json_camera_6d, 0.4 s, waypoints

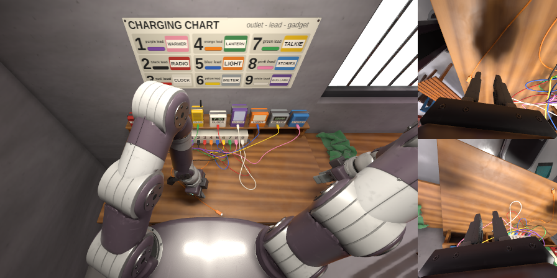R 418 144 641, -21 40 89, -87 34 -36, 25. L -27 223 734, 25 59 77, 20 -81 55, 29. Base. Head 0 52. Camera 1622, 0 -61 -79
{"right": {"position": [0.418, 0.144, 0.641], "rotation": [0.443, 0.852, -0.279, -0.872, 0.337, -0.356], "gripper": 0.025}, "left": {"position": [-0.027, 0.223, 0.734], "rotation": [-0.949, -0.016, 0.315, 0.197, -0.811, 0.551], "gripper": 0.029}, "base": [0.000, 0.000, 0.000], "head": [-0.002, 0.908]}

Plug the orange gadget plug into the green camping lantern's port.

{"right": {"position": [0.418, 0.144, 0.641], "rotation": [0.443, 0.852, -0.278, -0.872, 0.337, -0.356], "gripper": 0.025}, "left": {"position": [0.040, 0.298, 0.722], "rotation": [-0.792, -0.160, 0.590, 0.524, -0.674, 0.521], "gripper": 0.029}, "base": [0.000, 0.000, 0.000], "head": [-0.002, 0.907]}
